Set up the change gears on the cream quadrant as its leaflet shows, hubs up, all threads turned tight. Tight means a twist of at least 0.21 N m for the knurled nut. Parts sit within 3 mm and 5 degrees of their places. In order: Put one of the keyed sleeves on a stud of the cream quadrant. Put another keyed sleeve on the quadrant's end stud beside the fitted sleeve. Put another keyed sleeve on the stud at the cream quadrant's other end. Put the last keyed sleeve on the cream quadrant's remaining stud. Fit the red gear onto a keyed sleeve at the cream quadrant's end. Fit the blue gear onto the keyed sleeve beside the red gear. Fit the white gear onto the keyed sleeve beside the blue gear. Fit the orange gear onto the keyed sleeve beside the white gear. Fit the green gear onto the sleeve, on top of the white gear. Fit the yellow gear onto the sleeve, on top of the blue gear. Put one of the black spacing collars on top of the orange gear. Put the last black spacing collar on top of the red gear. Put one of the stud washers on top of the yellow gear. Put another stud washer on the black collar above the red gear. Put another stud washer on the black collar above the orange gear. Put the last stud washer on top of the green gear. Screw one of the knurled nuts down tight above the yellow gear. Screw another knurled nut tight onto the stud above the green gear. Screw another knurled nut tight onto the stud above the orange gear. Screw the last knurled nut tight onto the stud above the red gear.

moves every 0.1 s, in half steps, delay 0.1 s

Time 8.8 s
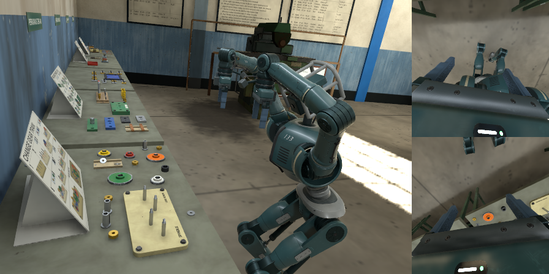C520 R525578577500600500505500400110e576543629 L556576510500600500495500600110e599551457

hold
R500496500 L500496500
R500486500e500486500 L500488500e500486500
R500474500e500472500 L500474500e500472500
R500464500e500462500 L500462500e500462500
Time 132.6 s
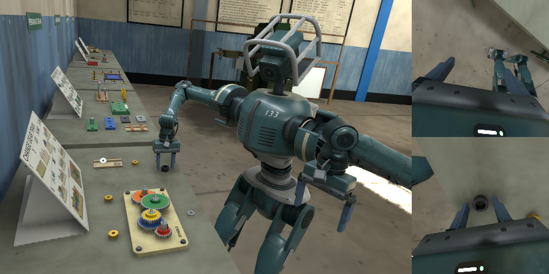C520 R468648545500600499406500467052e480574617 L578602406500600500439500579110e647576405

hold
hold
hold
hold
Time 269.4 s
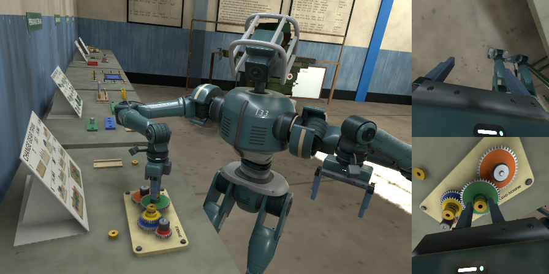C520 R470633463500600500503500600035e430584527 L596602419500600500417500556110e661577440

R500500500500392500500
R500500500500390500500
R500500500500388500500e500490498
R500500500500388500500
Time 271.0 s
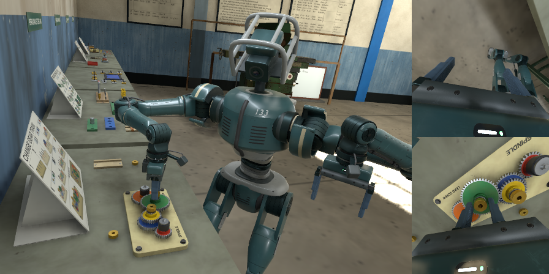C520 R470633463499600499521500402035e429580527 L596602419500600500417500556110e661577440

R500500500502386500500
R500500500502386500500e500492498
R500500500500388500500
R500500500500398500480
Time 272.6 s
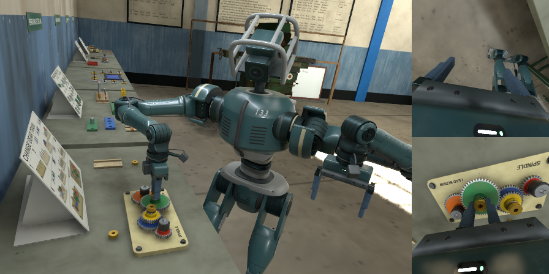C520 R470633463500600500526500403025e429580527 L596602419500600500417500556110e661577440

R500500500498614500500
R500500500498614500500e500496500
R500500500498614500500
R500500500498612500500
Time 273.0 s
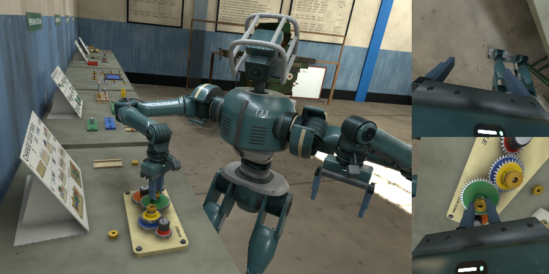C520 R470633463500600500444500417025e430580527 L596602419500600500417500556110e661577440

R500500500498612500500
R500500500498614500500
R500500500498612500500
R500500500500612500500
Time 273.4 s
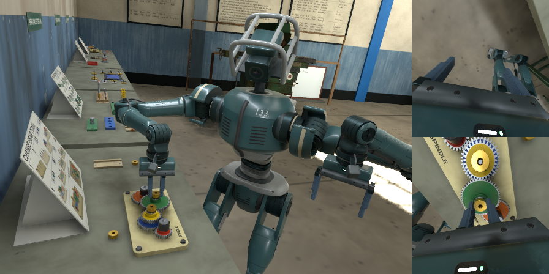C520 R470633463500600500400500499025e430582527 L596602419500600500417500556110e661577440

R500500500500612500500
R500500500500612500500e500500500
R500500500500612500500
R500500500498612500500
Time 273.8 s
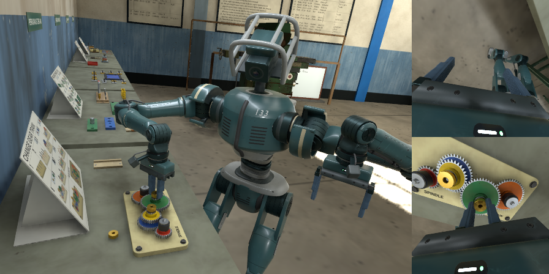C520 R470633463500600500434500575025e430583527 L596602419500600500417500556110e661577440

R500500500498612500500
R500500500500604500500
R500500500500564500500
R500500500498524500500
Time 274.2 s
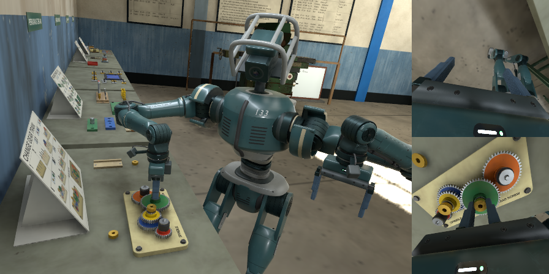C520 R470633463500600500505500600025e430584527 L596602419500600500417500556110e661577440

hold
hold
R500500500500500500510
hold
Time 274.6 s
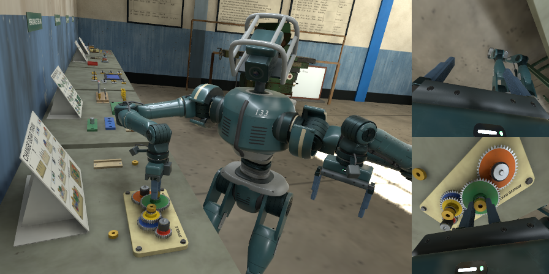C520 R470633463500600500510500599025e430584527 L596602419500600500417500556110e661577440

hold
hold
R500500500500492500500
R500500500500456500500
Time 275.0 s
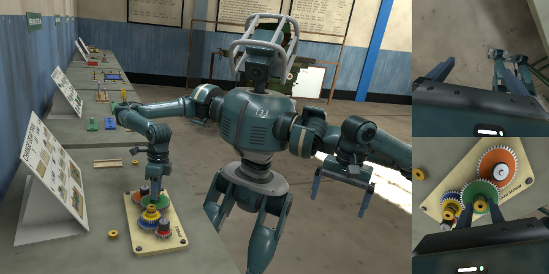C520 R470633463500600500510500599035e430584527 L596602419500600500417500556110e661577440

R500500500500418500500e498488500
R500500500500400500500
R500500500500396500500
R500500500500398500500
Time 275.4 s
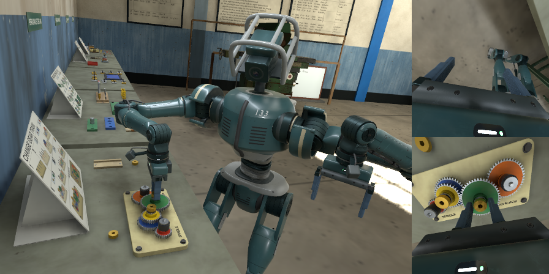C520 R470633463500600499450500587035e430583527 L596602419500600500417500556110e661577440

R500500500500398500500
R500500500500398500500
R498500500500398500500
R498500500500398500500
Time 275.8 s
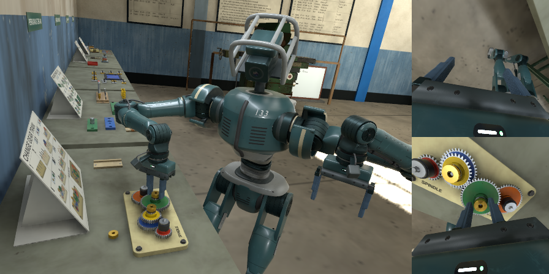C520 R470633463500600499404500526035e430582527 L596602419500600500417500556110e661577440

R500500500500398500500
R500500500500396502500e500490498
R500500500500404502480
R500498500500440500500
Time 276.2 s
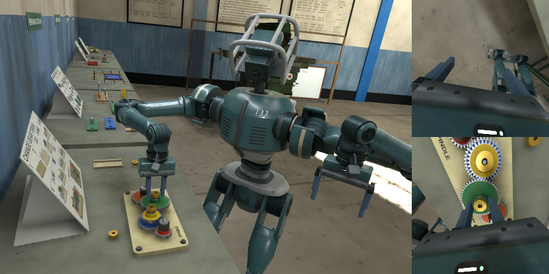C520 R470633463500600499409499459035e430581527 L596602419500600500417500556110e661577440

hold
R500500500500498500500
R500500500500508500500
R500500500500544500500
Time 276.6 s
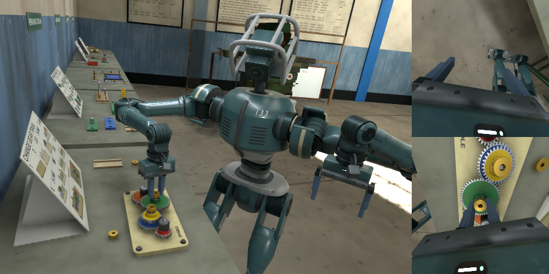C520 R470633463500600499422499437025e429581527 L596602419500600500417500556110e661577440

R500500500500584500500
R500500500500600500500
R500500500500602498500
R500500500500602498500
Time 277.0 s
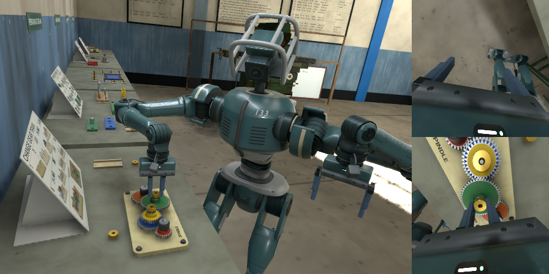C520 R470633463500600500400500494025e430582527 L596602419500600500417500556110e661577440

R500500500500604500500e500500500
R500500500500596500500
R500500500498584500500
R500500500498570500500
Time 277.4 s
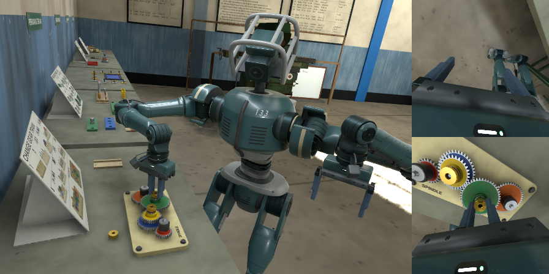C520 R470633463500600500423500563025e430583527 L596602419500600500417500556110e661577440

R498500500500556500500
R498500500500532500500
hold
R498500500500502500500
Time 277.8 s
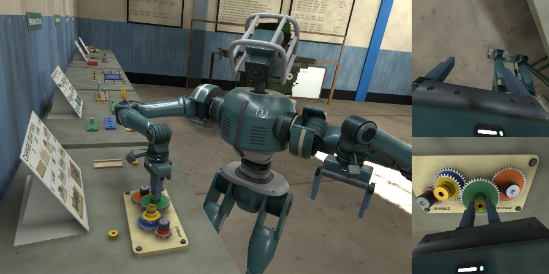C520 R470633463500600500448500585025e430583527 L596602419500600500417500556110e661577440

hold
R498500500500502500500
R498500500500516500500
R498500500500532500500
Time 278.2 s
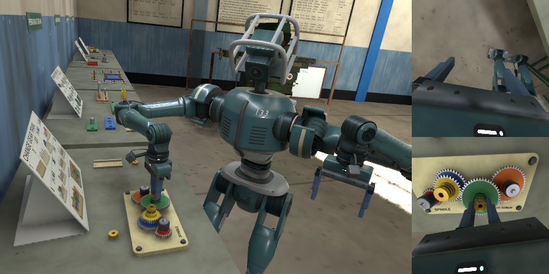C520 R470633463500600500450500587025e430583527 L596602419500600500417500556110e661577440

R498500500498538500500
R498500500498536500500
R498500500500522500500
hold
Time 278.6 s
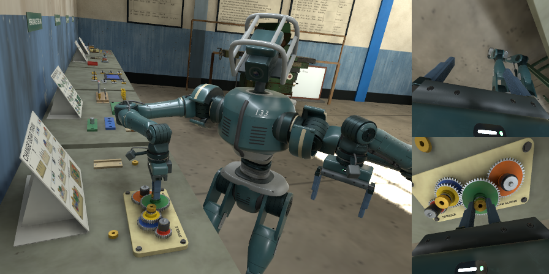C520 R470633463500600499472500596025e430584527 L596602419500600500417500556110e661577440

R498500500500504500500
hold
hold
R498500500500510500500
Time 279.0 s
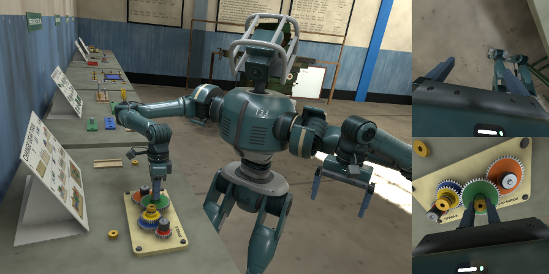C520 R470633463500600500476500597025e430584527 L596602419500600500417500556110e661577440

R498500500500516500500
R498500500500512500500
hold
hold
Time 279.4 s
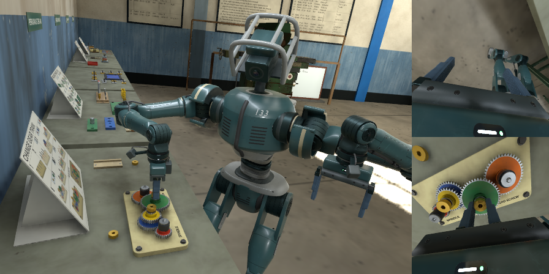C520 R470633463500600500482500598025e430584527 L596602419500600500417500556110e661577440

R498500500500502500513
hold
hold
hold
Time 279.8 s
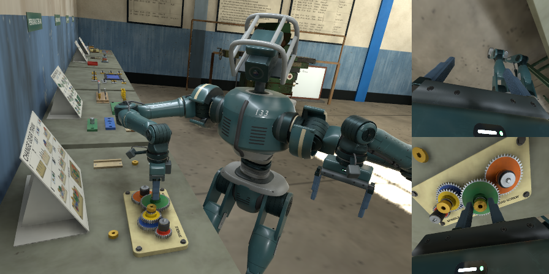C520 R470633463500600499483500599038e430584527 L596602419500600500417500556110e661577440

R500498500500500500508
R499480506500498500500e495484507
R495464517500492500500
R481464548500476500500
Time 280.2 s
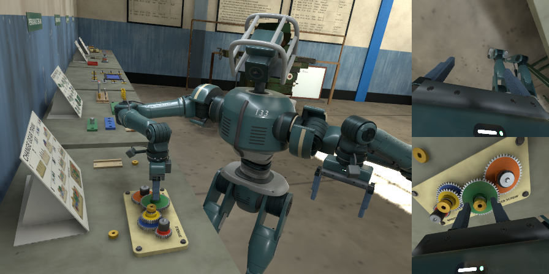C520 R470630464500600499482501598046e429581529 L596602419500600500417500556110e661577440

R468474578500460500500
R461486595500452500500
R459494600502446500500
R458498602502442500500
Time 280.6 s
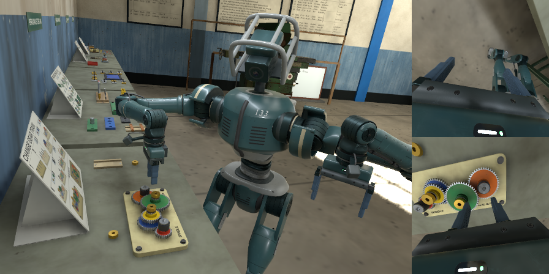C520 R463625481500600499453501588046e426579551 L596602419500600500417500556110e661577440

R458500604502438500500
R460500602502436500500
R459500600502436500500
R460500602502436500500
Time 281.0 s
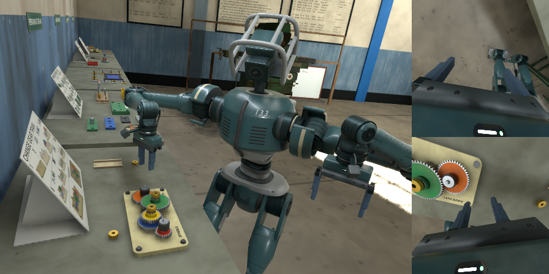C520 R453625504500600499418500557046e432575580 L596602419500600500417500556110e661577440

R460502602500436500500
R459506600500436500500
R459510600502438500500e583478600
R459522598502442500500e584484584
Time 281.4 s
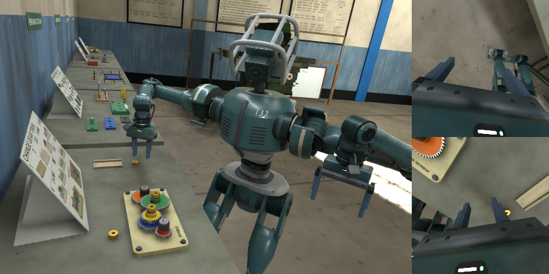C520 R444626526500600499401500512046e449570604 L596602419500600500417500556110e661577440

R460536593500444500500
R465548585500450500500
R469552574500460502500
R477544556500476502500
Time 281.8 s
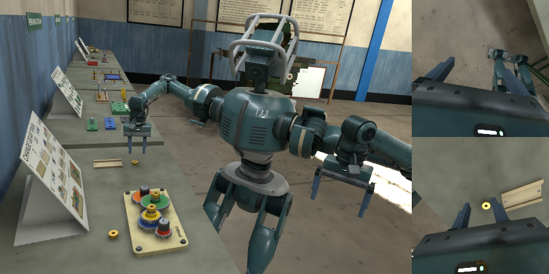C520 R436635546500600499404500474046e464565616 L596602419500600500417500556110e661577440

R484530539
R493516519
hold
hold
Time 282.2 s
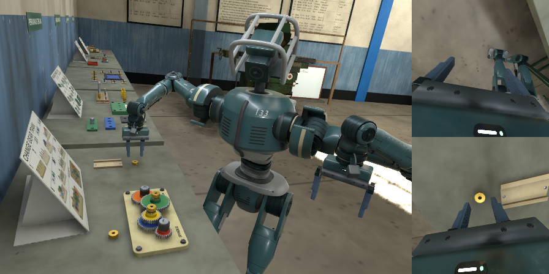C520 R433641553500600499406499467046e467564617 L596602419500600500417500556110e661577440

hold
hold
R500522498
R502542498
R502544498
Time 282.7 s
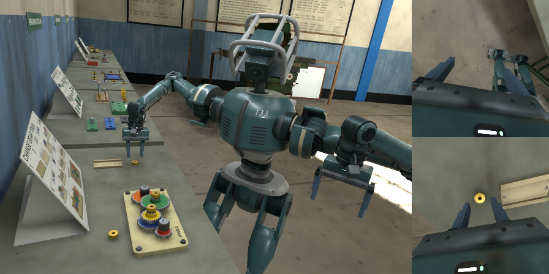C520 R433644553500600499406499467046e465564616 L596602419500600500417500556110e661577440

R500536498500500500469e487510494
R500520500
hold
hold
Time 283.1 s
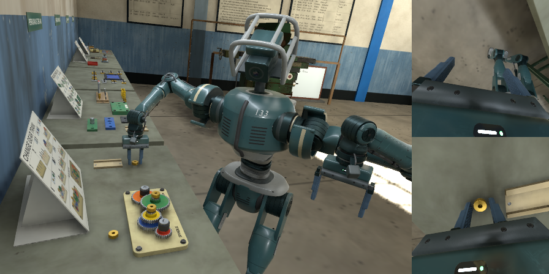C520 R433650552500600500406500467034e463565616 L596602419500600500417500556110e661577440

R500500500
hold
R500496500
R500478500500494500500
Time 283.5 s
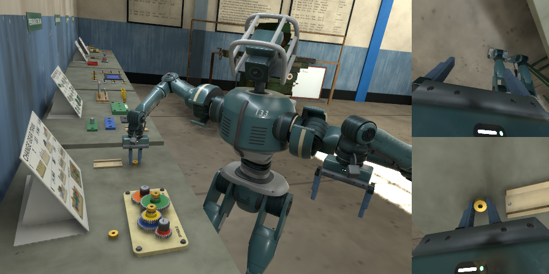C520 R433650552500600500406500467026e463565616 L596602419500600500417500556110e661577440

R501458494500486500500
R509448468500468500500
R519446440502448498500
R524454421502434500500
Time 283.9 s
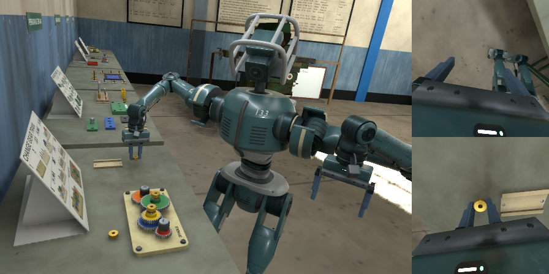C520 R435639546500600500416500445026e461565614 L596602419500600500417500556110e661577440

R525466417500430500500
R525472417500430500500
R524474421500430500500
R524474421500430500500
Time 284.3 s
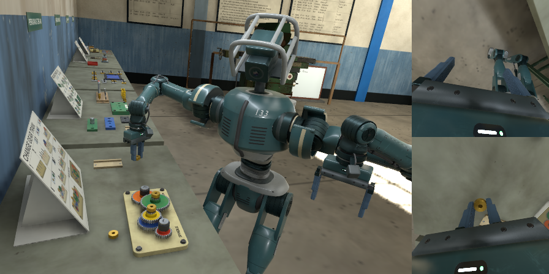C520 R441632527500600500457500410027e447570602 L596602419500600500417500556110e661577440

R522474424500430498500
R522474424500430500500
R524476421500430500500
R524478419500430500500e453514408
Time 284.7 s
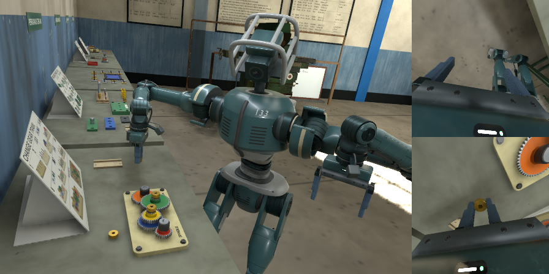C520 R446627512500600500503500400026e437573590 L596602419500600500417500556110e661577440

R525482417500430500500e460510403
R527490413498432500500e469508396
R528498408500434500500e475512395
R528504408500440500500e485512393
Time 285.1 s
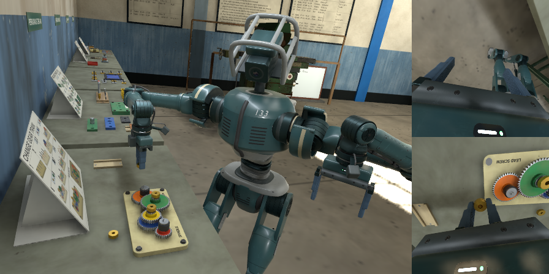C520 R451624493499600500554500416026e428576568 L596602419500600500417500556110e661577440

R527510415498454500500e493506406
R520510434498474500500e499504429
R513506455
R506502477
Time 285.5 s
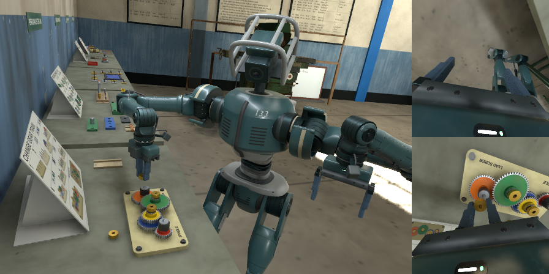C520 R457626476499600500576501435026e426578545 L596602419500600500417500556110e661577440

hold
R500500500
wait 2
R500504502500500498500
R503508504
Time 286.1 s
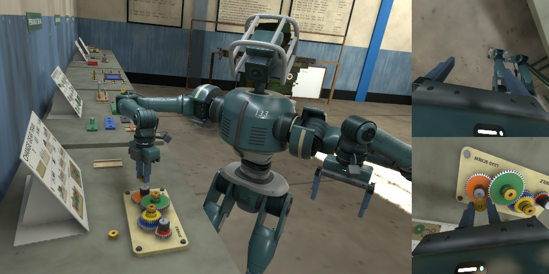C520 R457626475499600499576500435026e426578544 L596602419500600500417500556110e661577440

R505508505
R505508505
R503510506
R503510506
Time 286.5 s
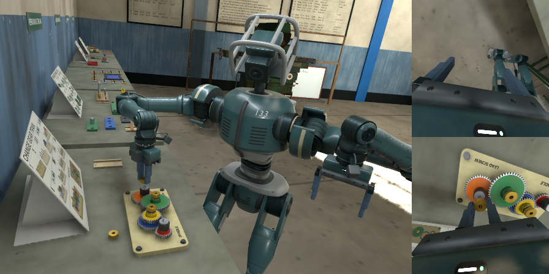C520 R458628476500600499576500435026e426580545 L596602419500600500417500556110e661577440

R503508504
R502508502
R502510502
R502510502
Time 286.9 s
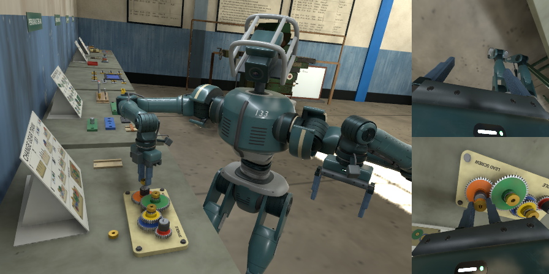C520 R459630477500600499576500435026e426580545 L596602419500600500417500556110e661577440

R500510500
R500510500
R500506500
R500500500
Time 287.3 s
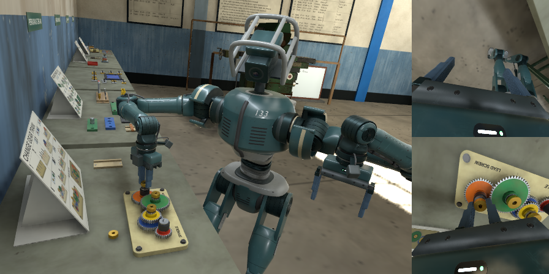C520 R459632477500600499576499435026e426581546 L596602419500600500417500556110e661577440

hold
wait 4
R500500500500548500500
R500500500500596500500
R500500500500612500500
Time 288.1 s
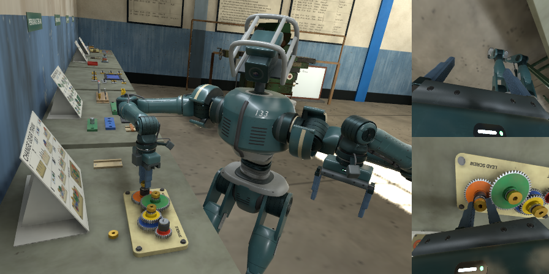C520 R459632477500600499548499412026e426581545 L596602419500600500417500556110e661577440

R500500500500614500500
R500500500500616500500
R500500498498614500500e500500500
R500500498498614500500
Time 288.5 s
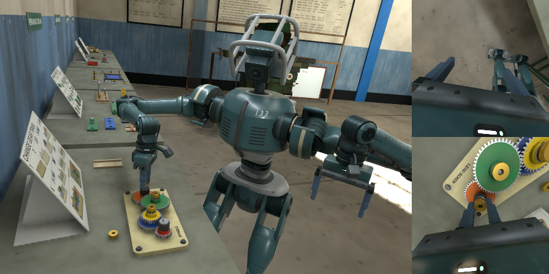C520 R459632477500600499463499407026e426582545 L596602419500600500417500556110e661577440

R500500498498612500500
R500500498498612500500
R500500498498614500500e500500500
R500500498500614500500
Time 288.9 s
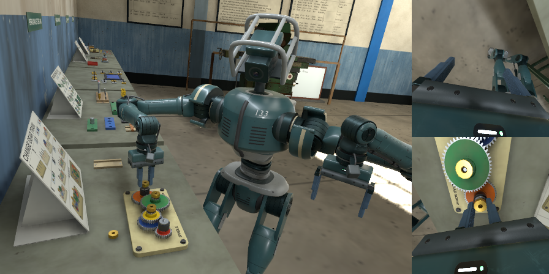C520 R459632477500600500410500457026e426583545 L596602419500600500417500556110e661577440

R500500498500616500500
R500500498498614500500
R500500498498614502500
R500500500500614500500e498498502
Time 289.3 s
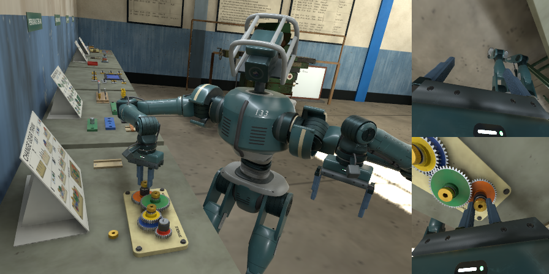C520 R459632477499600500414500552026e427584545 L596602419500600500417500556110e661577440

R500500500500614500500
R500500500500614500500
R500500500500614500500
R500500500500616500500
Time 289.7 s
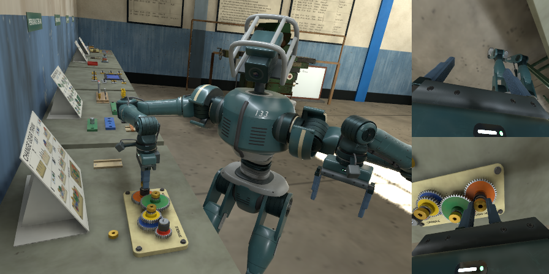C520 R459632477500600500484500599026e427584545 L596602419500600500417500556110e661577440

R500500500500614500500
R500500500500616500500e500496500
R500500500500608500500
R500498500500566500500
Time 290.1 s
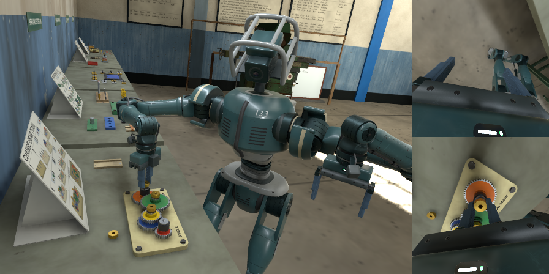C520 R459632477500600500557500582026e427585545 L596602419500600500417500556110e661577440

R500496500
hold
hold
hold
R500500500
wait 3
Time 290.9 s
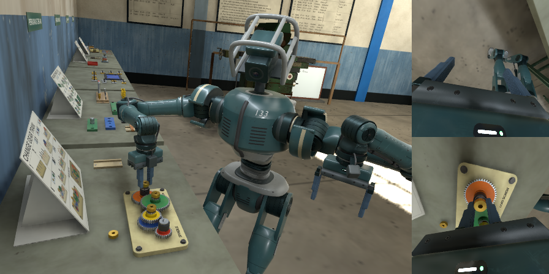C520 R459632477501600500571499570026e427585545 L596602419500600500417500556110e661577440

R500500500500500500510
hold
hold
hold
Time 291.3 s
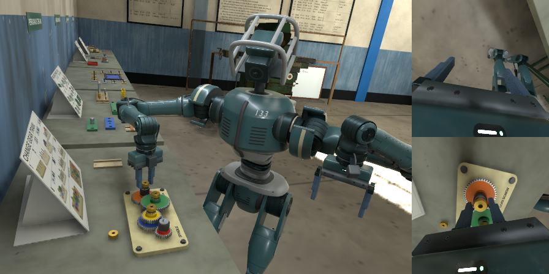C520 R459632477501600500571500570036e427585545 L596602419500600500417500556110e661577440

R500500500500484500500
R500500500500440500500
R500500500500402500500
R500500500500390500500
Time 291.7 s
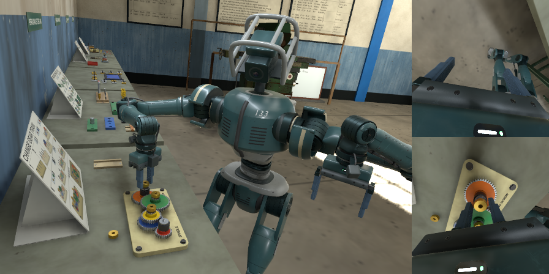C520 R459632477500600500537500593036e427585545 L596602419500600500417500556110e661577440

R500500500500388500500
R500500500500390500500
R500500500500388500500e498494502
R500500500500388500500
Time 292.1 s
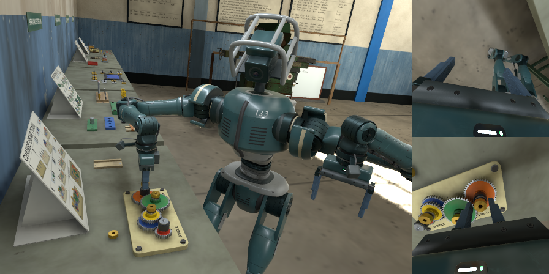C520 R459632477500600500464500593036e427585545 L596602419500600500417500556110e661577440

R500500498500388500500
R500500498500388500500
R500500500500386500500e498492502
R500500500500388500500
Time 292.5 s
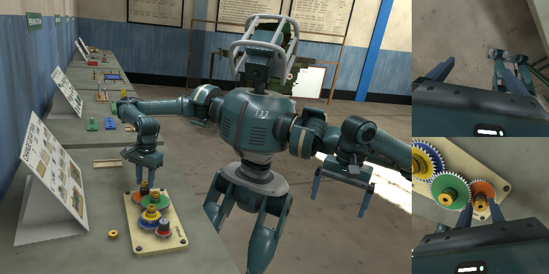C520 R459632477500600500406500533036e427584545 L596602419500600500417500556110e661577440

R500500500500390500500
R500500500500388500500
R500500502500388500500
R500500500500386500500
